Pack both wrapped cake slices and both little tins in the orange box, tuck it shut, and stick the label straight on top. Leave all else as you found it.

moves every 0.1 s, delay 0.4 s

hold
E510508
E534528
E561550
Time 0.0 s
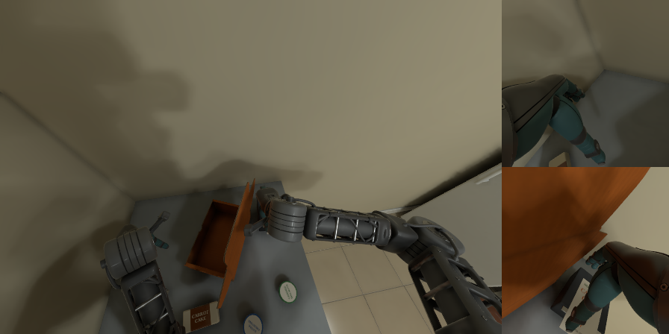C553 R513634304500600500481500598096t515488623i521606624m504606625r487607622e607609274 L424638282504599512594500467096t515512623i521394624m504394625r487393622e461652202 E490552

E576563
E568556
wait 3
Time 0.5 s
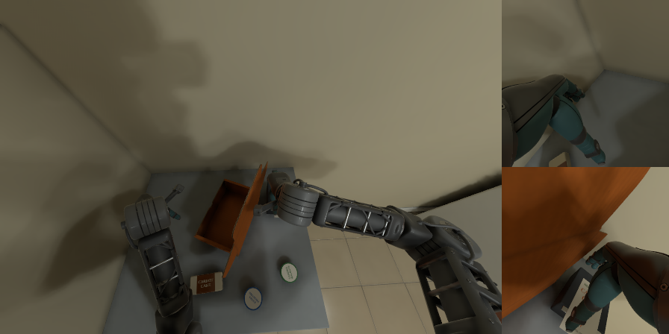C560 R525632304500600500496500600096t515488623i521606624m504606625r487607622e613607259 L433636296506599511588500453096t515512623i521394624m504394625r487393622e457649211 E499559

hold
hold
hold
hold
R500499500 L500499500
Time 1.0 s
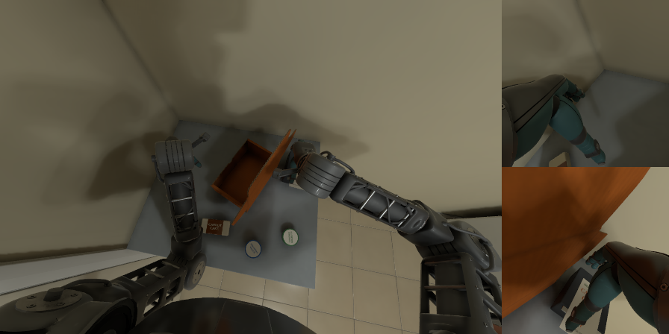C569 R538629301500600500515500599096t515488623i521606624m504606625r487607622e616604240 L447633311508599510577500436096t515512623i521394624m504394625r487393622e454646223 E510569

R500497500e500497500 L500497500e500497500
R500492500e500492500 L500492500e500492500
R500487500e500487500 L500487500e500487499
R500483500e500483500 L500483500e500482499
R500479500e500479500 L500479500e500479500
R500476500e500477501 L500476500e500478502
R500474500e500477502 L500474500e501478504
R500476500e500479501 L500476500e501479503
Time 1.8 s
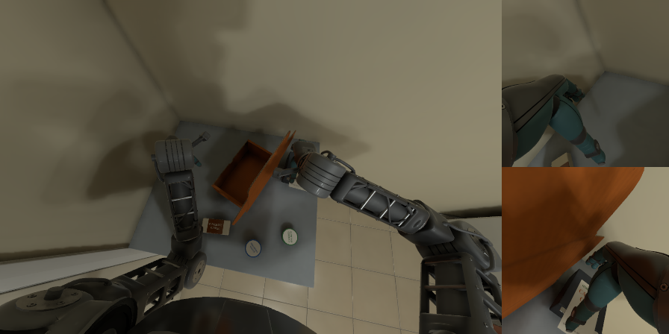C569 R538628301500600500515500599096t515488623i521606624m504606625r487607622e616604240 L447633311508599510577500436096t515512623i521394624m504394625r487393622e454646223 E510569

R500479500e500480500 L500479500e500479501
R500480500e500480500 L500480500e500479500
R500480500e500479500 L500479500e500479500
R500479500e500479500 L500479500e500479500
R500480500e500479500 L500480500e500479499
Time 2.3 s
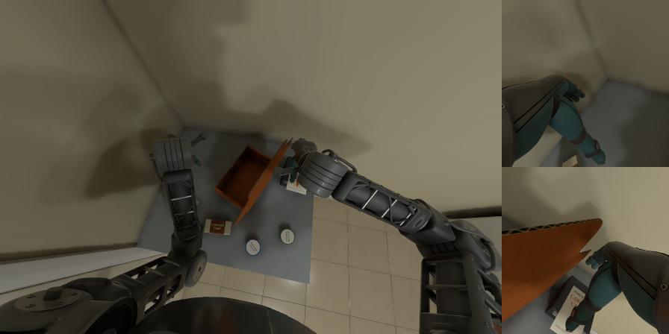C569 R538627301500600501515499599096t515488623i521606624m504606625r487607622e616603241 L447631311508599510577501436096t515512623i521394624m504394625r487393622e455646225 E510569

R500479500e500479500 L500479500e500479500
R500480500e500479500 L500480500e500479499
R500478500e500479500 L500479500e500479500
R500479500e500479500 L500480500e500479499
R500479500e500479500 L500479500e500479500
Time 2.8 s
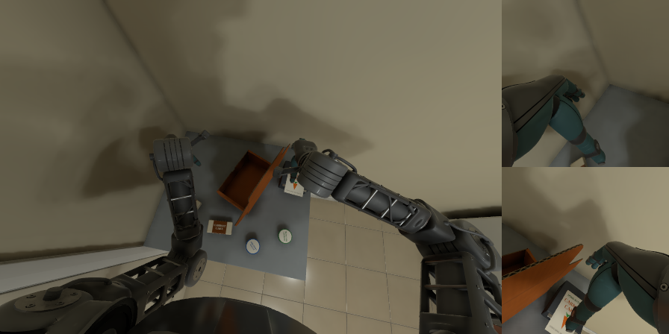C569 R538627301500600500515500599096t515488623i521606624m504606625r487607622e616603241 L447631311508599510577500436096t515512623i521394624m504394625r487393622e455646225 E510569

R500481500e500480499 L500480500e500479499
R500480500e500479500 L500479500e500479500
R500479500e500479500 L500479500e500479500
R500479500e500479500 L500479500e500479500
R500478500e500479500 L500479500e500479500
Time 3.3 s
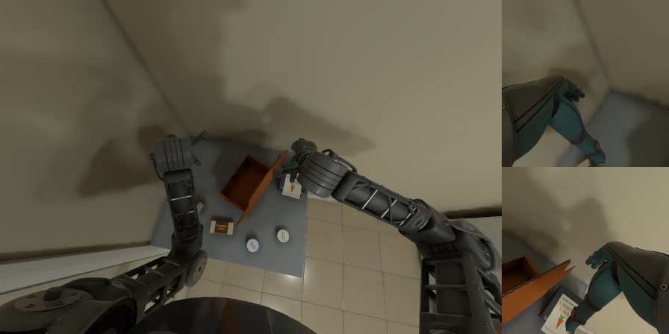C569 R538627301500600500515500599096t515488623i521606624m504606625r487607622e616603241 L447631311508599510577500436096t515512623i521394624m504394625r487393622e455646225 E510569

R500479500e500479500 L500480500e500479499
R500479500e500479500 L500479500e500479500
R500480500e500479500 L500479500e500479500
R500479500e500479500 L500479500e500479500
R500480500e500479499 L500480500e499479499
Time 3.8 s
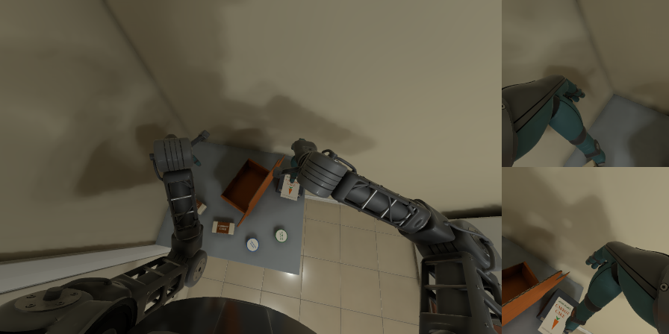C569 R538627301500600500515500599096t515488623i521606624m504606625r487607622e616602241 L447631311508599510577500436096t515512623i521394624m504394625r487393622e455645225 E510569

R500483500e500480498 L500483500e499479496
R500488500e501483498 L500487500e499482495
R500492500e501489499 L500492500e499489497
hold
L500499500
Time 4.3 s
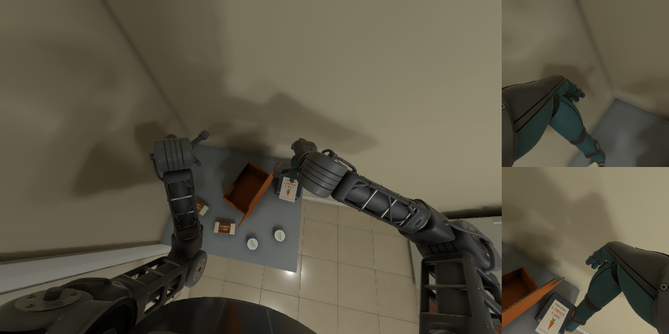C569 R538627301500600501515500599096t515488623i521606624m504606625r487607622e616603241 L447631311508599510577500436096t515512623i521394624m504394625r487393622e455646224 E510569

hold
hold
hold
R495503499504491496500t500505501i500495501m500494500r500494500
R490507497507482493500t500512501i500488501m500488500r500488500
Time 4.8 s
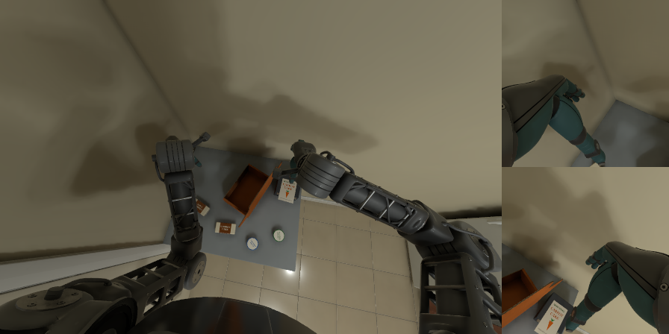C569 R538629301500600500515500599096t515488623i521606624m504606625r487607622e616604240 L447633311508599510577500436096t515512623i521394624m504394625r487393622e454646223 E510569

R487509496507478491500t500512501i500486501m500488500r500488500
R485509496507477491500t500512500i500489500m500488500r500488500
R483509495506477492500t500512500i500489500m500488500r500488500
R482509494505477492500t500512500i500489500m500488500r500488500
R480508493505477493500t500512500i500489500m500488500r500488500
R479508493504477493500t500511500i500488500m500488500r500488500e500496503
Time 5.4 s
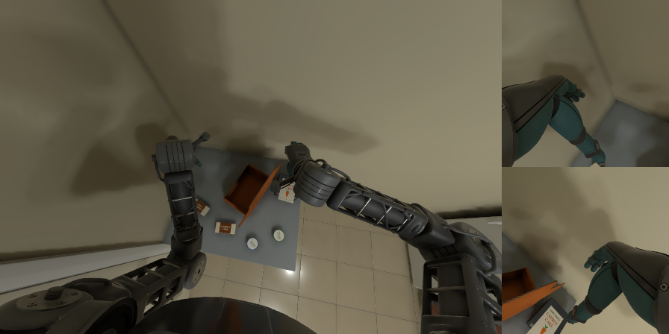C569 R535631300508599509494492599081t515499624i521594626m504595625r488596622e617603239 L447633311508599510577500436096t515512623i521394624m504394625r487393622e454646223 E510569

R480509491502476493500t500509500i500495500m500495500r500495500e500494504
R481509490501476493500t500502500i500495500m500495500r500496500e501495503
R483509487501476494500t500503500e502495501
R484510485500476495500t500504499i500495499r500498500e503494501
R487510483499476496500t500502500i500499500
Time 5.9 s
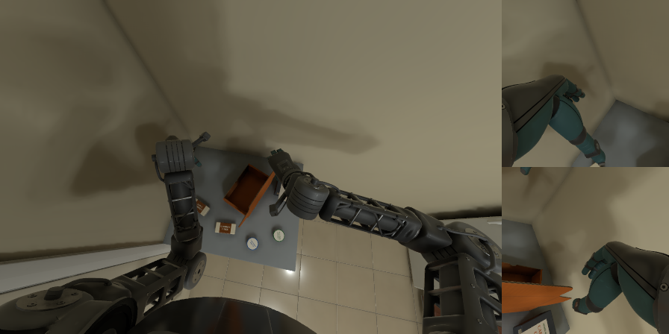C569 R525636298515596524451486586044t515517624i521576626m504576625r488576622e617603239 L447633311508599510577500436096t515512623i521394624m504394625r487393622e454646223 E510569

R489510484499478496500i500501500
R493506490499486498500
hold
hold
hold
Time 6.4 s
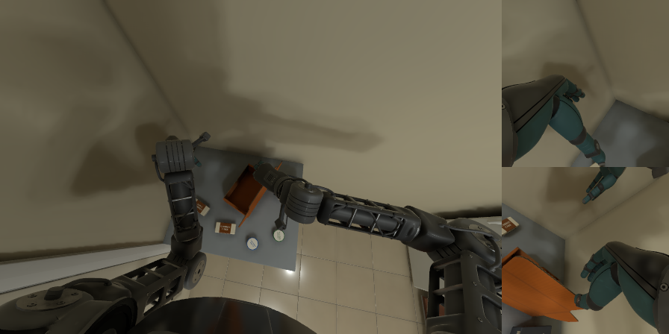C569 R516641291513594532418492556032t515523624i521570625m504571625r488572622e619600240 L447633311508599510577500436096t515512623i521394624m504394625r487393622e454646223 E510569

R501509500500500500500
R501518500
R501522500
R501522500
R500519500
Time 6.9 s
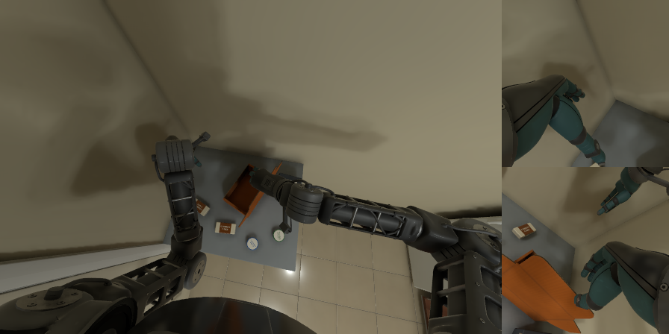C569 R514643288511594533411494545034t515522624i521571625m504571625r488572622e619599240 L447633311508599510577500436096t515512623i521394624m504394625r487393622e454646223 E510569

R500515500
R500508500
hold
R500500500
hold
